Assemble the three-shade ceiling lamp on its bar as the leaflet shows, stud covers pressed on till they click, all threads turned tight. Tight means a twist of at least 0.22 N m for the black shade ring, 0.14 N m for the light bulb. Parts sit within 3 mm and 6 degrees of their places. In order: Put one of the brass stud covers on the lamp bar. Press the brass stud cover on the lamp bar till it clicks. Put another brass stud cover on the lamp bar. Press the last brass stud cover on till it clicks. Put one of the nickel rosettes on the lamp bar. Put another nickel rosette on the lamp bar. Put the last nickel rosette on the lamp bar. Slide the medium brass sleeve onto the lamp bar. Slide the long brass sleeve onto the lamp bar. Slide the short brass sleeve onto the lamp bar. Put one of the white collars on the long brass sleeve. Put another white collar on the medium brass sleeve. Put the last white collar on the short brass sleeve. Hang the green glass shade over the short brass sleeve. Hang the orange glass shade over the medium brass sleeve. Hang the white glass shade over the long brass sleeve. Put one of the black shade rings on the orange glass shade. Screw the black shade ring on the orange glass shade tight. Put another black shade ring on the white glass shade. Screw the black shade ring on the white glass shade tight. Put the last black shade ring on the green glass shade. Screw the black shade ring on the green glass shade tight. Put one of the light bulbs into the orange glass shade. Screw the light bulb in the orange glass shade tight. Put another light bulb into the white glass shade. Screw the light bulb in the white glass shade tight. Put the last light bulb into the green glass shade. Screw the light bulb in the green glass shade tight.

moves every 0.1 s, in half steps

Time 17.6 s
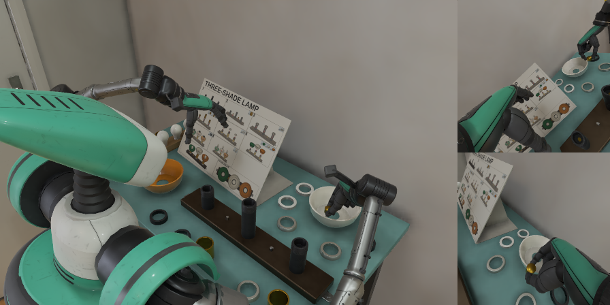C535 R565676437464593510527500596008t515531624i515561625m507545563r490543557l478542551e540667341 L483637474513599507414515451096t515512623i521394624m504394625r487393622l472396602e381623490

R407484465500424502500
R407484465498424502500
R407486465498424502500
R407484467498424502500
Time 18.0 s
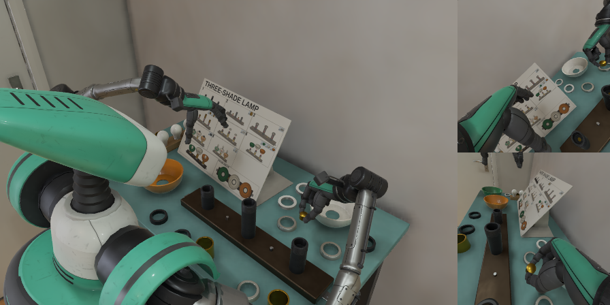C535 R546673429463592490475500597008t515531624i515561625m507545563r490543557l478542551e540666343 L483637474513599507414515451096t515512623i521394624m504394625r487393622l472396602e381622490

R412490468500430502500e500498522
R420500471500438502500e506488509
R437520476498450502500e507484495
R457538483498464502500e503494493
